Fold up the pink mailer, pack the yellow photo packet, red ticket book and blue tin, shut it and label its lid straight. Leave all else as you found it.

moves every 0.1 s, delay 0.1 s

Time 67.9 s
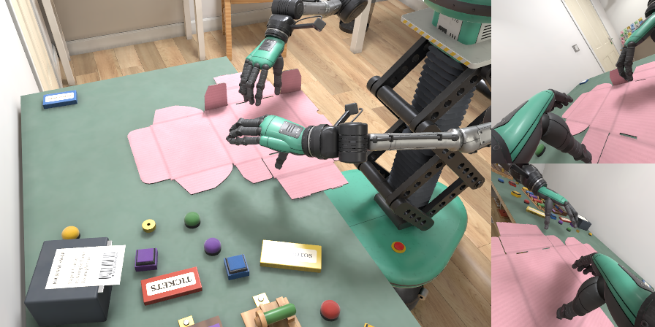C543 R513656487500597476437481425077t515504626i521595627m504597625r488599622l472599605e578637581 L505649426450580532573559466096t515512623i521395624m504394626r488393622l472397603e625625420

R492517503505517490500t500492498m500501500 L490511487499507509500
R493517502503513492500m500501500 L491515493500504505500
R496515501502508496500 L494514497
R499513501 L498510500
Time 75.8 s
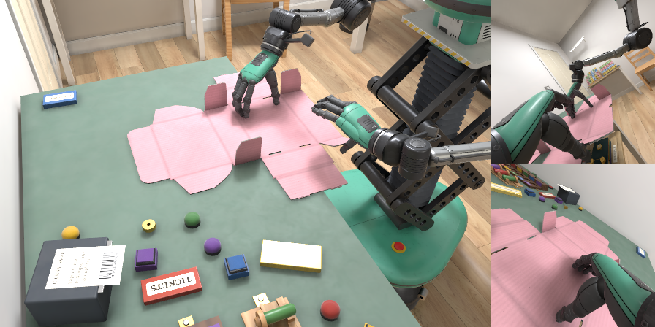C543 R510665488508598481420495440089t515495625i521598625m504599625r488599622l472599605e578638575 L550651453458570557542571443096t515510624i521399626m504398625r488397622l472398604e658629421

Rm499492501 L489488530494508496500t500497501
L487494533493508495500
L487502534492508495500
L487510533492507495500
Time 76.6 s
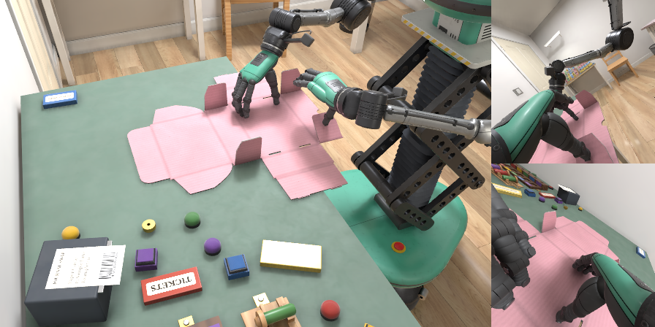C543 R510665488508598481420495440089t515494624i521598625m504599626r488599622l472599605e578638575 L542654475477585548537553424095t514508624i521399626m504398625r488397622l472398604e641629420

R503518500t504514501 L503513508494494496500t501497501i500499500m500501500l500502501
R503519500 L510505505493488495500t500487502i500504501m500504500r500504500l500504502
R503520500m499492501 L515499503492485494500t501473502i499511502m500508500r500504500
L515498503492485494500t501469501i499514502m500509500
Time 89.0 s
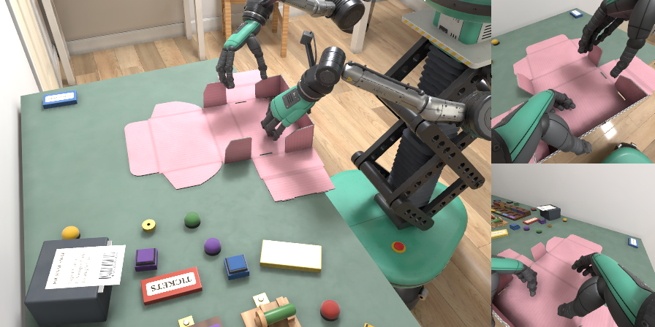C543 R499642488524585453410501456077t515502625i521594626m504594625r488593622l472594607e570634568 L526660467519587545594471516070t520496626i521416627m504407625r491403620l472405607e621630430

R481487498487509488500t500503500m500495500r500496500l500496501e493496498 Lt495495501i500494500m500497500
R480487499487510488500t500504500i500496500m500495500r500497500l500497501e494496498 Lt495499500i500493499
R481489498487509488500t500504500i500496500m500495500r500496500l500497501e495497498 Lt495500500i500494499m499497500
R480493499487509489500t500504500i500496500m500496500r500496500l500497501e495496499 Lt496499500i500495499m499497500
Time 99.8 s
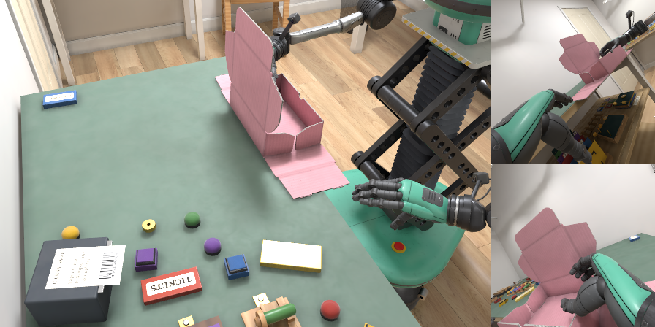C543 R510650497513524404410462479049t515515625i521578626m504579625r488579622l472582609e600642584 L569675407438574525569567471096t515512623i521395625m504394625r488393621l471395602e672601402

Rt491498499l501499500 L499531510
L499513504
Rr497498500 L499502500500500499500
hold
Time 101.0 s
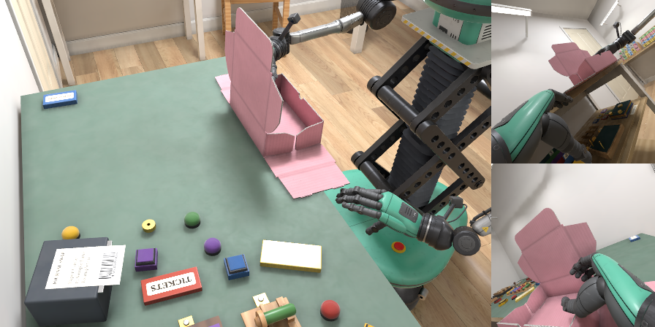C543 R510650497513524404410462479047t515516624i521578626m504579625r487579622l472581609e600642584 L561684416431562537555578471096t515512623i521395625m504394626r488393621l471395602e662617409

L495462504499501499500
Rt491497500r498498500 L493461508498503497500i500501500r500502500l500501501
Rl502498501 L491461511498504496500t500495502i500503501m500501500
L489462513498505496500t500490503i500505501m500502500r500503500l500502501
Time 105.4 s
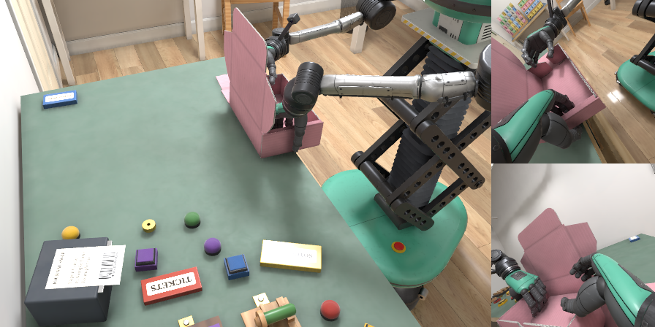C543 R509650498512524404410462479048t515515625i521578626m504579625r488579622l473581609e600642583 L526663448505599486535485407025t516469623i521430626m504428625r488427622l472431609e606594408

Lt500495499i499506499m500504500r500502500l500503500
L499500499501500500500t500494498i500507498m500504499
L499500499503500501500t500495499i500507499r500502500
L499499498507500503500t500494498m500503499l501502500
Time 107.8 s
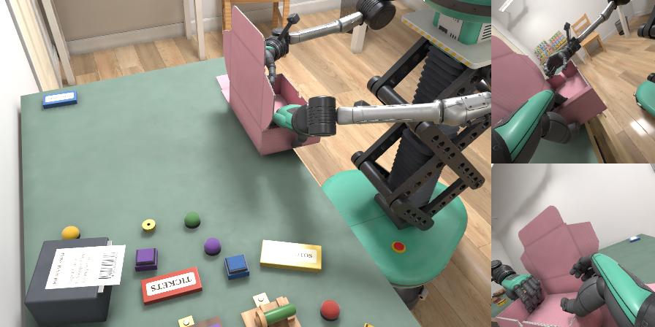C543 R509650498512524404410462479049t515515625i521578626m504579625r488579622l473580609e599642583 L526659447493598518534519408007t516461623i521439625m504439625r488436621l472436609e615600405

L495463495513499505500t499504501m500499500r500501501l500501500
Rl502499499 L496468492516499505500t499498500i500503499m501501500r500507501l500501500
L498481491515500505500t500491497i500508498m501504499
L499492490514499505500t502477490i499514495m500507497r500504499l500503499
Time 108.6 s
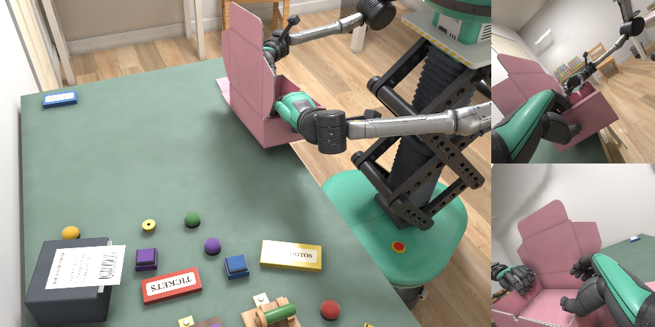C543 R509650497512523404410461480048t517516624i521578626m504579625r487580622l473582609e600642583 L526647446484587546530549418009t517463623i524438625m504440625r488439622l473431610e618603405

Rt493495499 L497503496i496522491
Rr497495500 L498506497
L498509498
Rt492494499 L498510499
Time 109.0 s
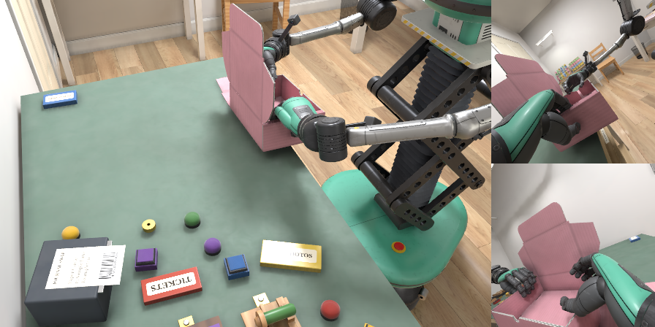C543 R509650497512523403410461480048t517516624i521578626m504579625r487579622l473581609e600642583 L526651445483587547530550418007t515462623i519439624m504441625r487440622l472431610e618604406

L497509500
L497507501i501519493r501506498l502506499
Rl502497500 L497505502
hold
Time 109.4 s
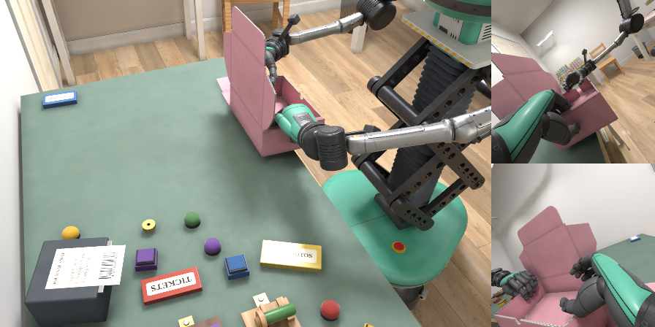C543 R509650497512524404410461479050t517514624i521578626m504579625r487579622l473581609e600642583 L525653444482586547529551419007t515463623i520441624m504441624r487440622l472432609e618606407

Rl502497500
Lm501506497l500504499
Rt493498500r498495499
L498501503502499500500
Rt493499500 L497503505498499499500
Rt495500500i500499500r499497500l500499500 L497504507494499498500
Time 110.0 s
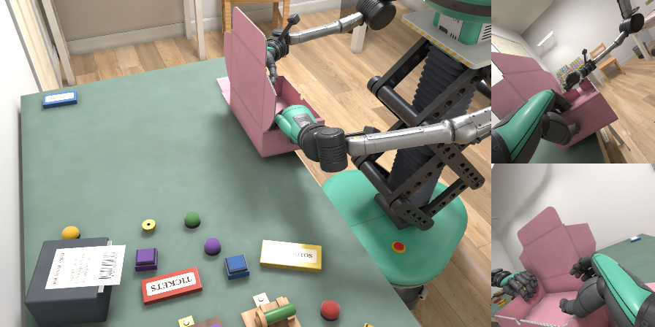C543 R509650497512524404410461479051t517512625i521578626m504579625r487579621l474581609e599642583 L525654444483586547530550419007t515463623i520441624m504441624r487440622l472432609e617605407

Rt498506500i500497500m500498500r500499500l499499500 L497505509492499497500
Rt499510498i500495499m500497499l499500500 L497505509491500496500t506462478i500516494r501506497l500503500
Rt498508499r499499500 L497506510490500496500i500515494
Rt497501500i500500499 L497506508490500496500
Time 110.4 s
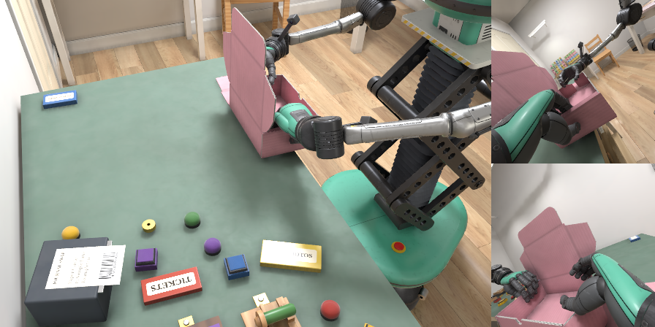C543 R509650497513524404410462479038t519523624i521574625m504577625r489581622l473582609e599642583 L525655446487593535532538413005t516462623i521442624m504442624r488441621l472435609e616603406

Rt496496500i500502500m500501500 L498505506492500497500r500505498l500502500
Rt496494501i500503501 L499504503493500497500r500504498
Rt496494500 L500504502494500498500
Rt496494500m500501501 L500503500495500498500l500501500
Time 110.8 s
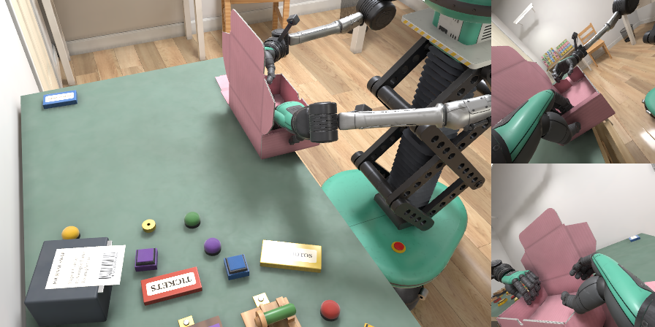C543 R509650497513524404410462479038t519523624i521576625m504577624r489581622l473582609e600642583 L525657446491597524534526409004t516461623i521443624m505442623r488442621l473437609e615600405

Rt496494500 Ll500501500
Ll500501500
Ri500501500 Lt505462478i499517493m500508498l500501500
hold
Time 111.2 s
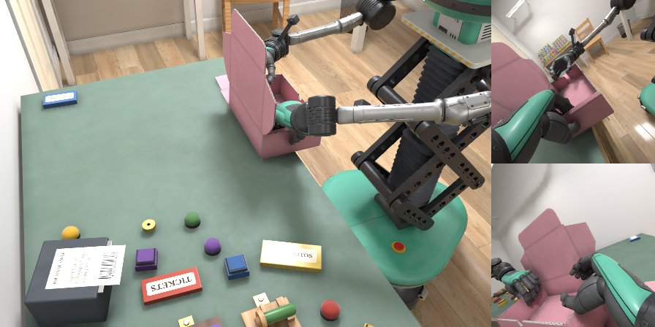C543 R509650498513524404410462479041t520522624i521577626m504578625r489581622l473582609e599642583 L525657446492597521534523409004t516461623i521442624m504442624r487441620l473438609e614600405

L499500500500500500500
hold
hold
hold
L499500500500500500500
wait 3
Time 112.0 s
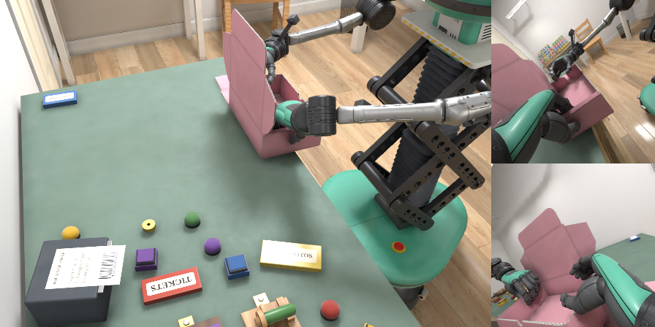C543 R509650498513524404410462479041t520521624i521578626m504578625r489581622l473582609e599642583 L525657446491597521533523408004t516461623i521442624m504442624r488441621l473439609e614600405

Lt505464479m500507497r501503499l501502500
Lt502481492i500508497m500504498r500502500l500501500
Lt500501500i500500501m501500500r499500500l500499500
Li500499500m500499500r500499500
Rt496495500 Lt500501500i500498500m500498500r500498500l500498500
Lt500501499i500498499m500498500r500497500l500497500
Lt500502500i500497500m500497500r500497500l500496500
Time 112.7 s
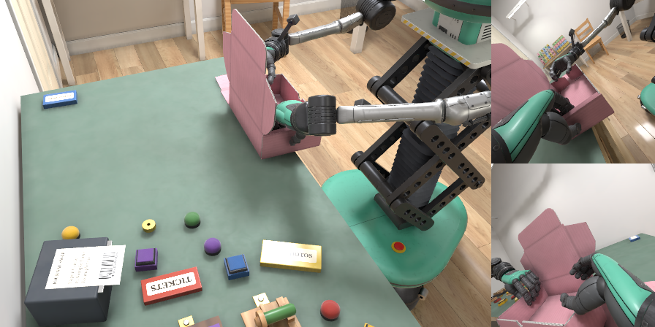C543 R509650498513524404410462479042t520521624i521578626m504578625r489581622l473582609e599642583 L525657446491597521533523408011t516464624i521438625m504439625r487438621l473436609e614600405

Lt500508500i500493500m500494500r500493500l500494500
Lt499509500i500492500m500493500l500497500
Lt499506500i500493500m500494500
hold
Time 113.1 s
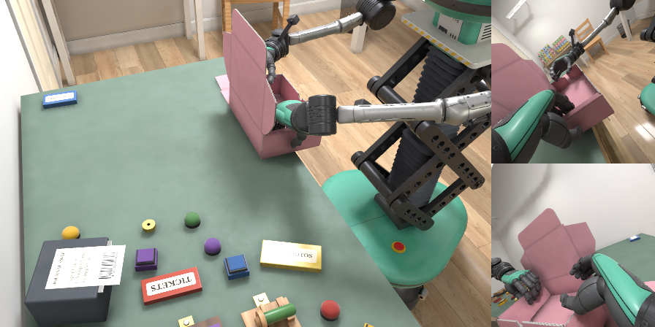C543 R509650498513524404410462479042t520521624i521578626m504578625r489581622l473582609e599642583 L525656446491597521533523409028t515472624i521429625m504430625r487431621l473431609e615600405

L499494499501499499500t500500501i500500501
L500482499i500504500m500501500r500501501
L500474499503499501500i500505500
Rt495496500 L499474498505500502500i500502500m499500500
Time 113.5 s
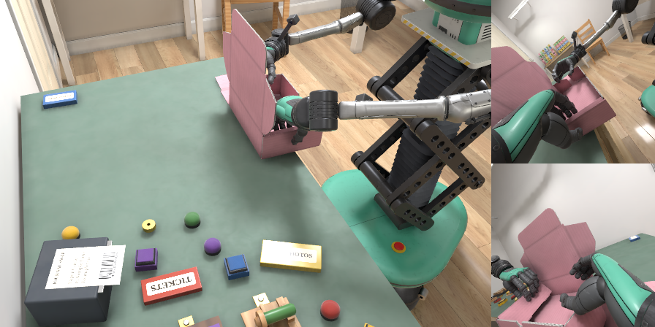C543 R509650498513524404410462479042t520520624i521578626m504578625r489581622l473582609e600642583 L525650446491597523534525409028t515473625i521431625m504429625r487431622l473432609e616598403

L499483498507500502500r500504500l500502500
L499491497510500503500t502482495i500508498m500504499
L500498497511500504500t503467487i500516495m501509497
L499500496512500504500t502474490i500512496m501507498
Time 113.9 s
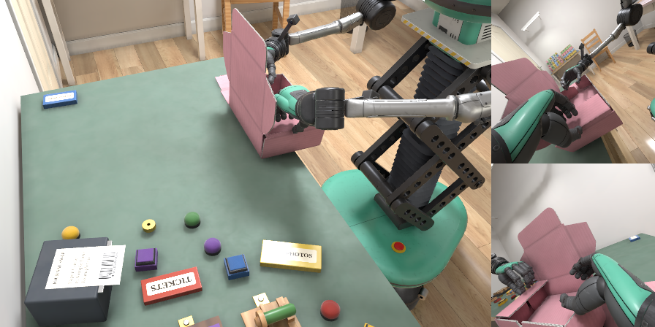C543 R509650497513524404410462479043t520520624i521578626m504578625r489581622l473582609e600642583 L525645445487593535532537413005t517457620i521440623m504434624r487435622l473433609e618599403

L499500496512500504500t501490496i500506498m500504499r500503500l500502500
L499501496512500504500t501495499i499506499m500503500l500503500
L499500497509500503500t499514507i500497503m500500503r500506500l500505500
L499500498505500501500t499512506i500498502m500501502r500506500l500505500
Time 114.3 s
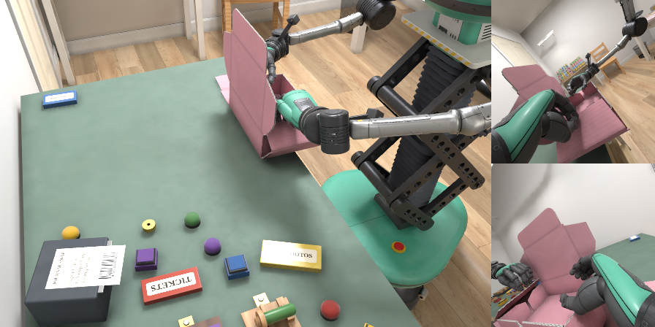C543 R509650497513524404410462479043t520520624i521578626m504578625r489581622l473582609e600642583 L525645444481585549530552420000t516453620i521441624m504438624r487439622l473437609e619603404

Lt499508504i500501501m500502501r500506500l500505500
L499501500t499500501i500504500m500505500r500506500l500505500
Li500504500r500506500l500505500
Lt500498500i500504500m500505500l500505500
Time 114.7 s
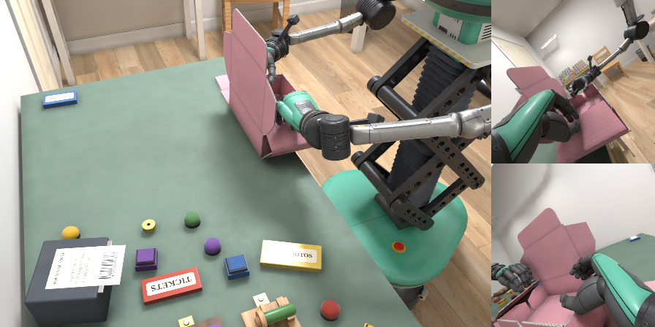C543 R509650497513524404410462479043t520520624i521578626m504578625r489581622l473582609e600642583 L525645444481585550530553421002t515460624i521443625m504442625r487447622l473443609e619603404

Lt500497500i500504500m500505500l500504500
L499501501i500505500m500505500
Lm500503500
Lt502483493i499510496m500504498
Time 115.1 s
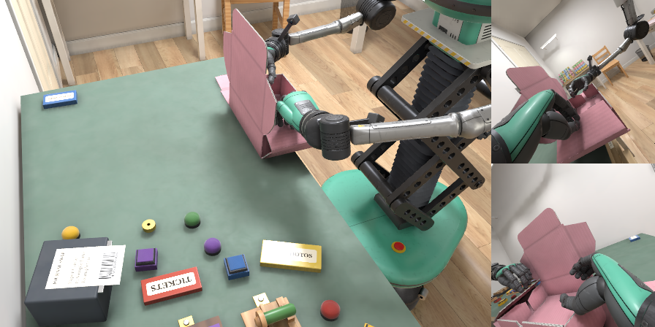C543 R509650497513524404410462479043t520520624i521578626m504578625r489581622l473582609e600642583 L525645445481585550530553421000t515458624i521447626m504448625r487449622l473447609e619603404

Lt501491497i500505498m500502499
Lt501497499i500502499m500501500
Li500503499
Lm500500499
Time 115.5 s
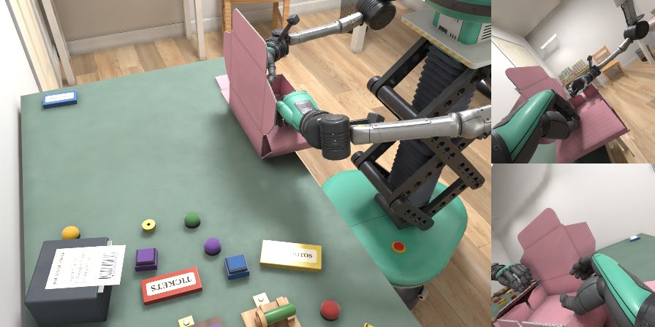C543 R509650497513524404410462479043t520520624i521578626m504578625r489581622l473582609e600642583 L525645445481585550530553421000t515456624i521447626m504448625r487449622l473447609e619603404

R500510499 L501499498501500500500t501500500i500501500m500499500r500499500l500498500
R500511499 L503497496502500501500t500503500i500500499m500498500r500497500l500497500
L504496494503499501500t500509501i500493500m500492501r500492499l500494500
L503496494503499501500t500504501i500499500m500498501r500496500l500497500
R500511499 L503497494503500501500t500507500i500494500m500494500r500493500l500493500
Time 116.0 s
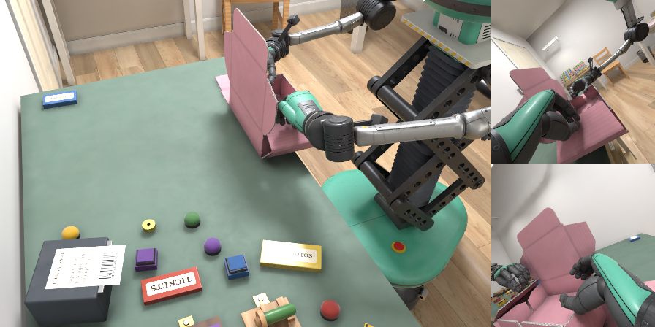C543 R509650497513524404410462479042t520520624i521578626m504578625r490581622l473582609e600642583 L527643443480583552530556422004t515462624i521443625m504443625r487444621l473443609e622603403

L504497494503500501500t500502500i500499500m500499500r500498500l500497500
L504498493503500501500t500507500i500493500m500493500r500493500l500492500
L504500492504500501500t500502500i500498500m500498500r500498500l500498500
L504503492505500501500t500506500i500494500m500494500r500494500l500494500
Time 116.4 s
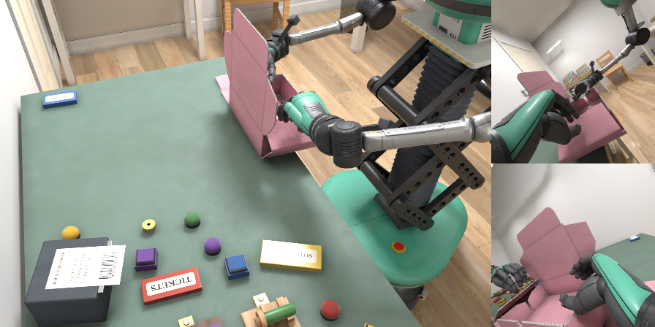C543 R509651497513524404410462479042t520521624i521578626m504578625r490581622l473582609e600642583 L529642441478580555528559425014t515468624i521439626m504439626r487438622l473436609e624604403

L505505492505500501500t500501500i500499500m500499500r500499500l500499500
L505505493505500502500t500506500i500494500m500494500r500494500l500494500
L505505493506500502500t500502500i500499500m500499500r500499500l500499500
L505507494506500502500t500507500i500494500m500494500r500494500l499494500
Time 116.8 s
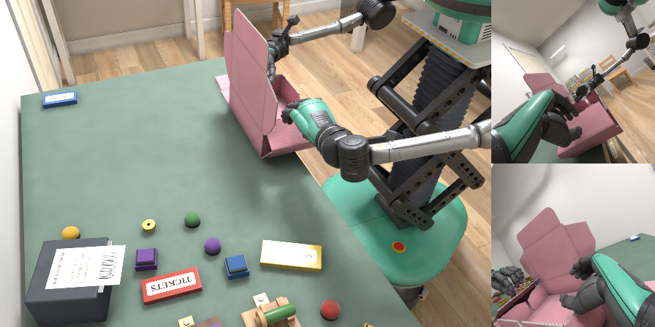C543 R509651497513524404410462479042t520521624i521578626m504578625r490581622l473582609e600642583 L532643438476576561527565429023t514472624i521434626m504434626r487433622l473431609e626606403

L504509495505500501500t501501500i500499500m500499500r500499500l499499500
L503513499505500501500t501506500i500494500m500494500r500494500l500494500
L501515501505500501500t500501500i500499500m500499500r500499500l500499500
L501517504505500502500t500506500i500494500m500494500r500494500l500494500
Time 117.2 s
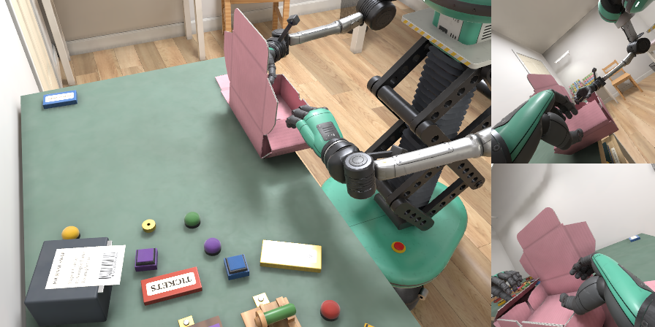C543 R509651497513524404410462479042t520521624i521578626m504578625r490581622l473582609e600642583 L534647437474570566525571434032t515477624i521430626m504429626r487429622l472427609e625609405

L500517505t500508500i500492500m500492500r500492500l500492500
L498512509499500500500l500493500
L496505514495500498500
L496500517491500496500
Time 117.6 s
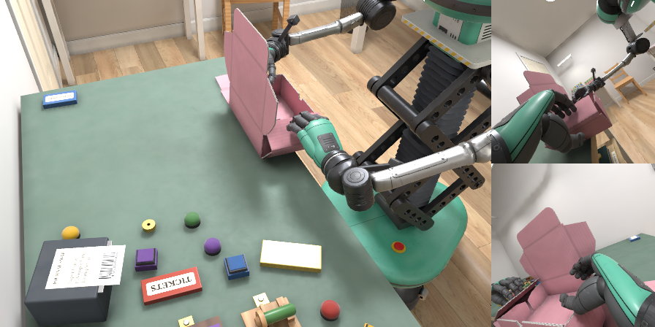C543 R509651497513524404410462479042t521521624i521578626m504578625r490581622l473582609e600642583 L534652440473568568524573436047t515484624i521422626m504422626r487421622l472419609e625611407

L495498519488500495500
L495498519486500494500
L495498518485501493500
L495500515484501491500
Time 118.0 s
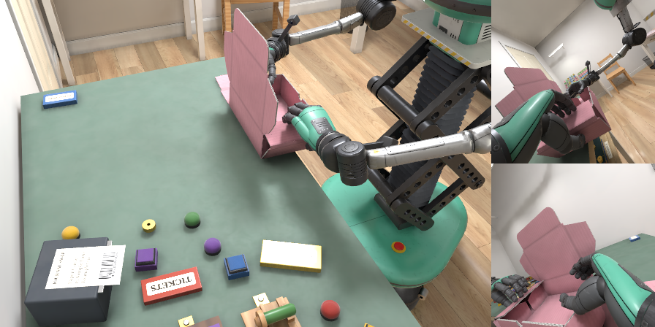C543 R509651497513524404410462479042t520521624i521578626m504578625r490581622l473582609e600642583 L533652447479581555529559425050t515485624i521421626m504421626r487421622l472419609e626607404

L495501514483502490500
L496502514483502490500
L496502513483502490500t500499500i500502500m500502500r500502500l500502500
L497503508487502488500t500494500r500506500l500506500
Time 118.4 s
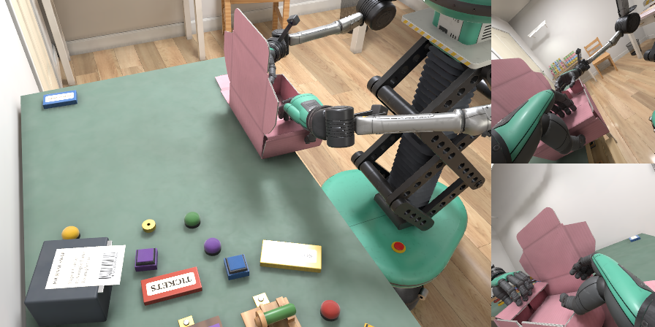C543 R509651497513524404410462479042t520521624i521578626m504578625r490581622l473582609e600642583 L532653452492593535534535413050t515486624i521421626m504421626r487421622l472419609e620600403

L498504504492503485500t501487499i500505499m500503499
L500505502495503484500t502478496i500509498m500505498
L500505501496503485500t502474494i499511498m500506498r501504499
L499503501498502490500t501483496i499505499m500503499
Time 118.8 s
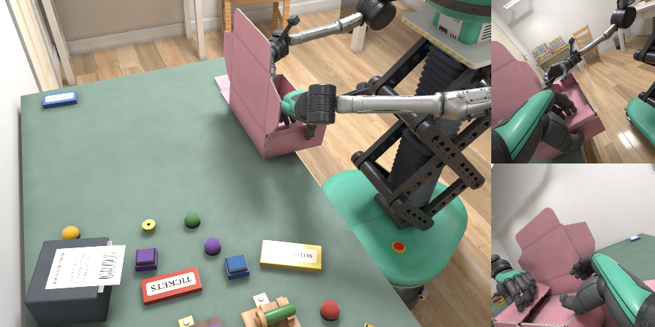C543 R509651497513524404410461479042t520521624i521578626m504578625r490581622l473582609e599642583 L533654453513596523536517408035t516477624i521429624m504425624r487426622l472425609e611598406

R500511500 L498501502499501495500t500490498i500502500m500503500l500504500
Lt500495500i500499501m500501501r500501500
Lt499497500i500498501
L498501502501500500500t499498500i500497501m500499501
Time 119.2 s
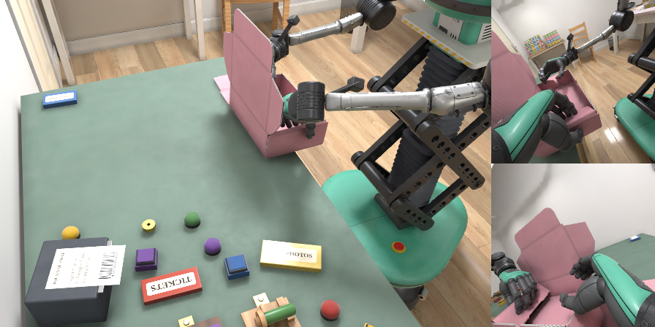C543 R509651497513524404410461479042t520521624i521578626m504578625r490581622l473582609e599642583 L533654453519596521536513408032t516476624i521431625m504427624r488427621l473428609e609597407

Lt499499499i500497500
Lt499500500
Li500498500
L500501501501500499500t500499500
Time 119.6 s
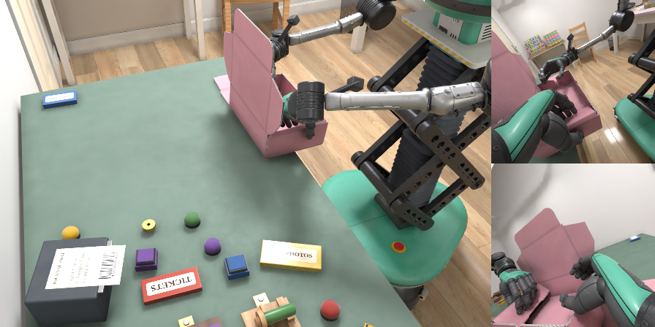C543 R509651497513524404410461479042t521521624i521578626m504578625r490581622l473582609e599642583 L533654453519596521536514408037t515479624i521428625m504426625r488428621l473428609e609597407

L503502501501499495500t500499500r500499500l500499500
L506503501502498491500t500499500i500503500m500504500
L508504501502498489500t501491499m500502500l500501500
L508504500502498490500t500492499
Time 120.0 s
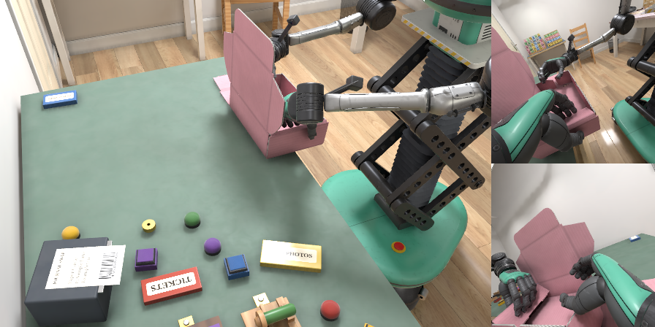C543 R509651497513524404410461479042t520521624i521578626m504578625r490581622l473582609e600642583 L535655454526594524538513409036t515478624i521429625m504427625r488426621l473428609e608598408

L508504499503499490500
L506505499503499491500r500501500
L504506497503500492500r500501500
L503506496504500492500t501495499i500502500m500505499r500501500
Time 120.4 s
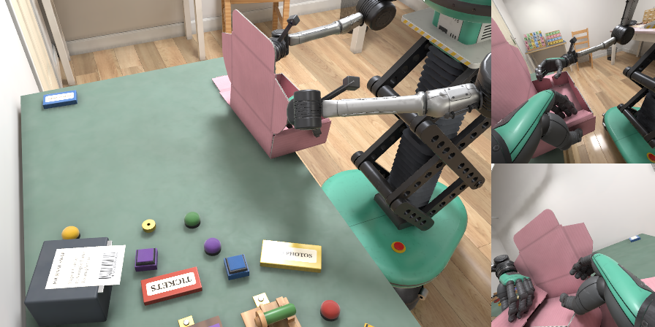C543 R509651497513524404410461479042t520521624i521578626m505578625r490581622l473582609e600642583 L538655454536589529541512410031t514474624i521430625m504425626r487424621l472428609e607599409

L504507495504500492500l500501500
L504508495504500492500m500506499
L504509495503501492500l500502500
L504509495503501493500r500502500l500502500
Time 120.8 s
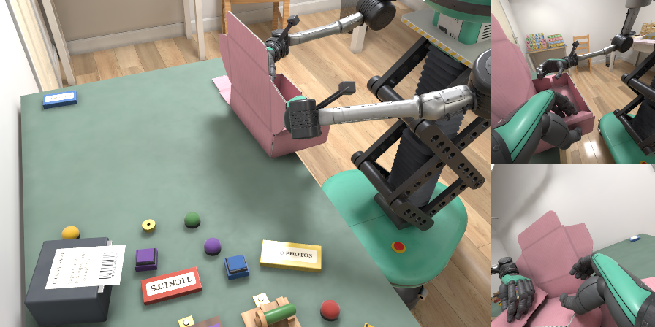C543 R509651498513524404410461479042t520521624i521578626m505578625r490581622l473582609e599642583 L538655454542584534542516411028t515471623i521431625m504425626r487422622l473426609e605600411

hold
L501503498t501497500i500502500m500504500r500501500l500501500
Lt501496499i500503499m500504499r500501500
Lt500496499i500504499r500501500
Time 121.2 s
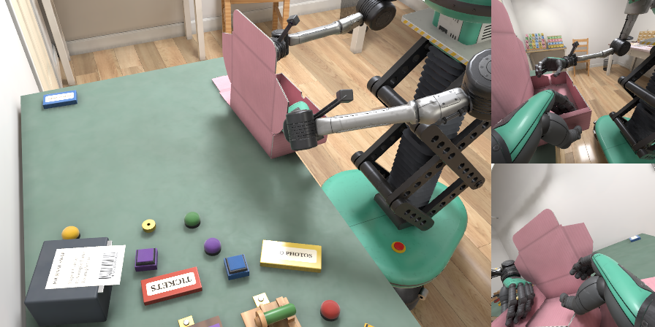C543 R509651497513524404410461479042t520521624i521578626m505578625r490581622l473582609e599642583 L540657452545582536543515411023t516468623i521431625m503429626r487424622l473428609e604601412

Lt500495499i500505499m501504499r500501500
Lt500496499i500505499m501504499r500502500
R499501500500500500500 L499500500500500500500t500495499i500506499m501505499l500501500
Lt500496499i500506499r500502500
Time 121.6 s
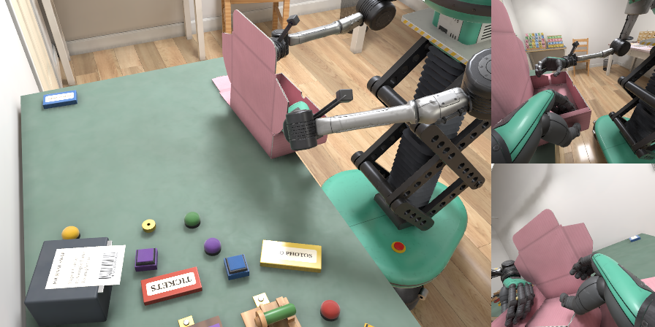C543 R509651497513524404410461479042t520521624i521578626m505578625r490581622l473582609e599642583 L540657453546581536543515411016t516463622i521433625m504431625r487426622l473428609e604601412

L499500499t500495499i500506499m500504499r500502500
Lt501493498i500506499m500504499r500502500l500501500
Lt501492497i500507498m500504499r500502500
Lt500492497i500508498m500504499r500502500
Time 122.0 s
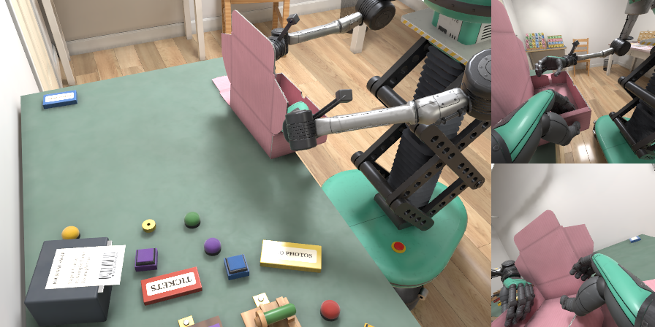C543 R509650497513524404410461479045t518518624i521578626m505578625r488580622l472582609e599642583 L539657452546581536543515411010t516460621i521436625m504435624r487429621l473429609e605601412

R500505499 Lt500491497i500508498m500504499r500502500l500501500
R501510499499500498500 L501500500500501499500t500491497i500508498r500503499
R502514499498500497500 L502499501t500492497
R502515500 Lt500491496i500509497m500503499r500502500l500501500
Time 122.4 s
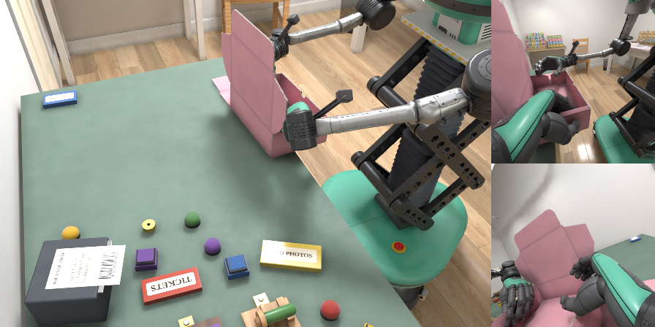C543 R509650497513523404410462479044t519519624i521578626m505578625r489580622l472582609e600642582 L540657452546581536542515411005t516458621i521438625m504438624r487432621l473430609e604601412

Lt501489495i500511496m500504499
Lt501487495r500502500
Li499512496m500505499r500502500l500501500
L499501499t501485494i499513496r500502500
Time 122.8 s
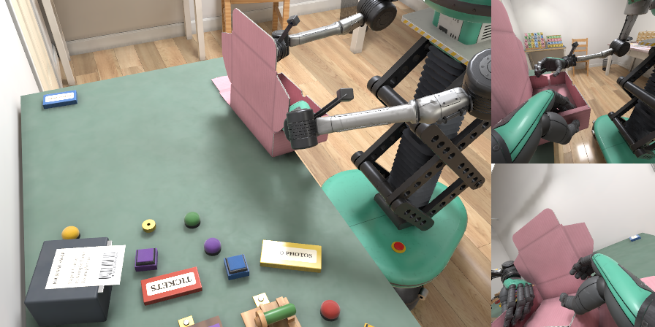C543 R509651497513522403410461479042t521521624i521578626m505578625r490581622l473583609e600642582 L540656453546581536542515411004t517457621i521438624m504439624r487434621l473431609e605601412

Lt501484493i499514496m500506498r500502500l500501500
L497501499i500515495r500503500l500501500
L493501496t501485494
L489501494t501485493r500502500l500501500
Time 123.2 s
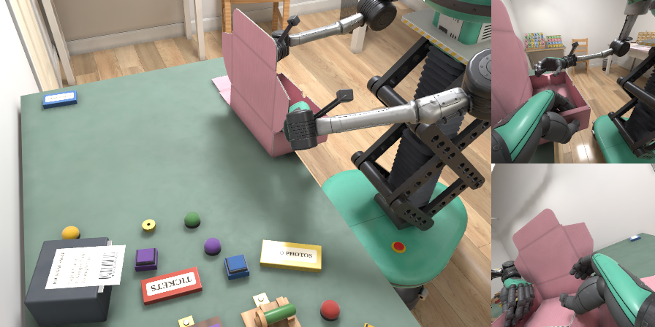C543 R510651497513523403410461479042t521521624i521578626m505578625r490581622l473583609e600642582 L540657452546581536542515411004t516457621i521438625m504439624r487437621l473432609e604601413

L487501492t500487495i499513496r500502500
L488502493t500488495i499512496
L492504495t500487494i499512496r500502500
L495506497t501483492i499513495m500507497r500502499
